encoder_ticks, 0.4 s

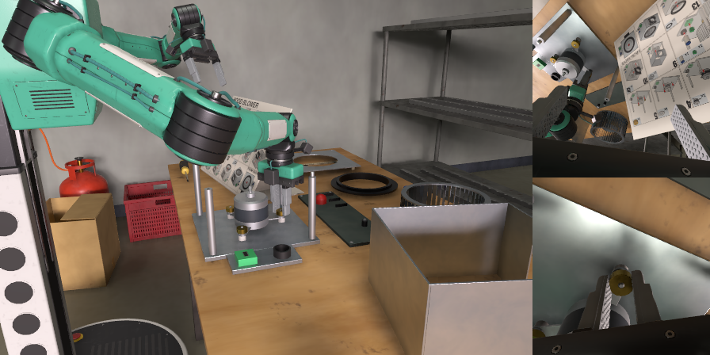R joints 59 45 -81 101 -115 81 23, 545 -231 44, 0 -1 -100, 55 -84 1, 22. L joints 78 50 -65 136 85 -80 39, 438 107 343, 22 -42 -88, 73 67 -14, 110. Torso joints 711. Base. Camera 251 -1157 439, 26 92 -30, 96 -28 -3
2718,2565,1122,3202,744,2972,2310,22,2932,2621,1309,3595,3016,1140,2487,110,711,0,0,2048

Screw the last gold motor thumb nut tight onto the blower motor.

2670,2558,1187,3203,715,3008,2883,14,2932,2621,1309,3595,3016,1139,2487,110,711,0,0,2048
